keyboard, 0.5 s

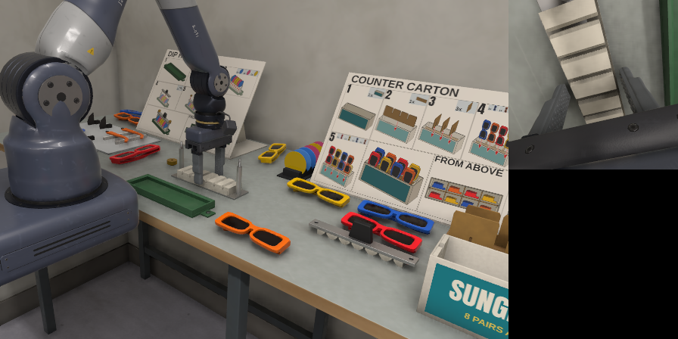R -89 355 895, 0 100 0, -59 0 -80, 61. Base. Camera 1180, 2 35 94, 100 -5 0

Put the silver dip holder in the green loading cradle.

> a1 r13 s1 x19
